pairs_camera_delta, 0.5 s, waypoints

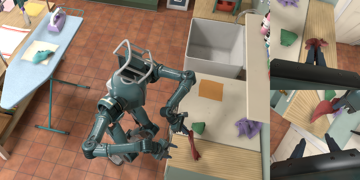R 214 354 1518, 75 28 60, 45 -88 -15, 60. L 320 260 1637, 66 62 42, -32 74 -59, 7. Base. Camera 2458, 0 -61 -79

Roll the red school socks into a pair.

R: position x=+0 y=+0 z=+0 | L: position x=+30 y=-45 z=-73 rotation rx=-1.2 ry=+6.5 rz=+4.5 grip=+1 | base forward=+0 left=+0 turn_left=+0.0
